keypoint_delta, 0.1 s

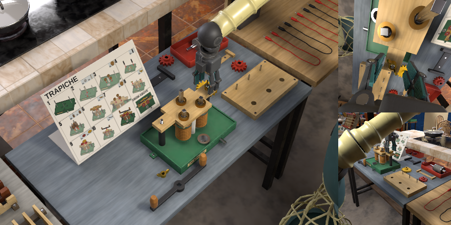R 139 1243 1233, 0 100 0, -70 0 71, 60. Base. Camera 1407, 0 75 66, 100 0 0

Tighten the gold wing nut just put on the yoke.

R506502501499501498500501499 B500500500
